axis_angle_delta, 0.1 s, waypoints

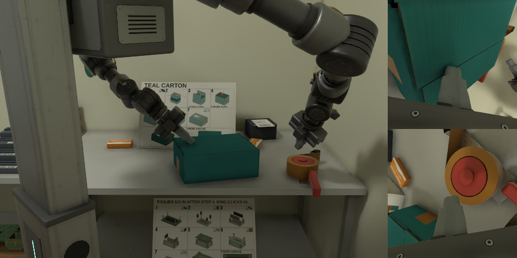R 621 -233 121, 39 46 -80, -5 -86 -52, 0. L 401 64 120, 50 -54 -68, 46 -50 73, 0. Base. Camera -384 -771 517, 66 69 -30, 72 -69 -1

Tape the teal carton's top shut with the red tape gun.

right position: -0.3 -1.2 -0.5; rotation: -0.66 -0.26 0.70 7.8; gripper: 4.0
left position: 0.0 0.0 -0.2; rotation: 0.80 0.58 -0.16 0.3; gripper: 0.0
base: 0.0 0.0 0.0
